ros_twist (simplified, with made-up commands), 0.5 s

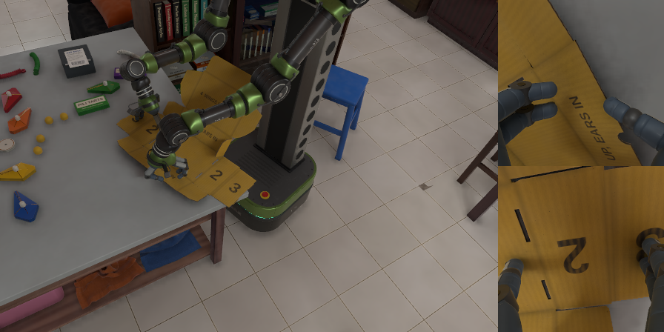R 538 -195 766, 1 -1 -100, 1 -100 1, 126, tips 0 -75 146, 12 74 147, -12 74 146. L 655 57 780, -17 10 -98, 84 -50 -20, 45, tips 0 31 129, 12 -31 131, -12 -31 131. Base. Camera 1152 743 1886, -51 -38 -77, -68 73 9

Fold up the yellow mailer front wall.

right_twist: {linear: {x: 0.000, y: -0.001, z: 0.000}, angular: {x: 0.00, y: 0.00, z: 0.00}}
right_gripper: {position: 0.117}
right_thumb: {thumb_x: 0.000, thumb_y: 0.000, thumb_z: 0.000}
right_index: {index_x: 0.000, index_y: 0.000, index_z: 0.000}
right_middle: {middle_x: 0.000, middle_y: 0.000, middle_z: 0.000}
left_twist: {linear: {x: -0.027, y: -0.001, z: 0.032}, angular: {x: 0.01, y: 0.00, z: 0.02}}
left_gripper: {position: 0.029}
left_thumb: {thumb_x: 0.000, thumb_y: 0.000, thumb_z: 0.000}
left_index: {index_x: 0.000, index_y: 0.000, index_z: 0.000}
left_middle: {middle_x: 0.000, middle_y: 0.000, middle_z: 0.000}
cmd_vel: {linear: {x: 0.000, y: 0.000}, angular: {z: 0.000}}
